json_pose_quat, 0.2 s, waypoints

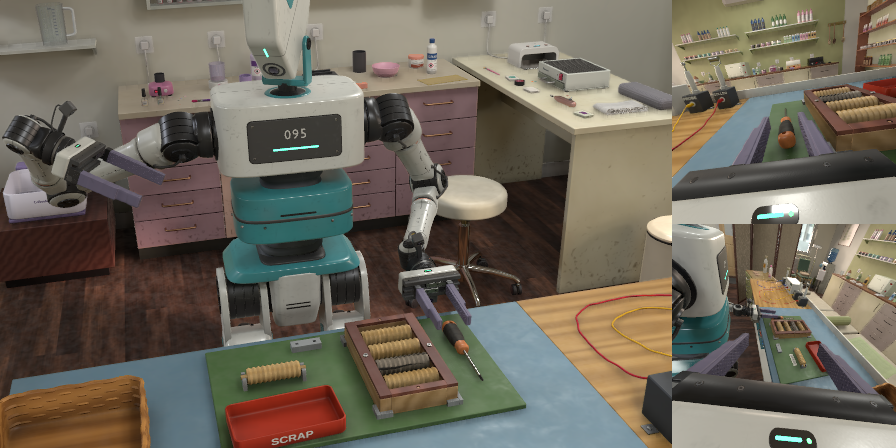R 265 -317 353, 32 86 -40, 94 -32 7, 128. L 419 267 54, 99 3 -10, 3 -100 0, 52. Base. Camera 1748 -248 927, -89 18 -42, 21 98 -3
{"right": {"position": [0.265, -0.317, 0.353], "rotation": [0.293, -0.669, -0.504, -0.461], "gripper": 0.128}, "left": {"position": [0.419, 0.267, 0.054], "rotation": [0.010, -0.741, -0.009, -0.672], "gripper": 0.052}, "base": [0.000, 0.000, 0.000]}

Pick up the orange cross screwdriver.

{"right": {"rotation": [0.292, -0.669, -0.503, -0.462]}, "left": {"position": [0.419, 0.267, 0.036], "rotation": [0.011, -0.730, -0.009, -0.683]}}
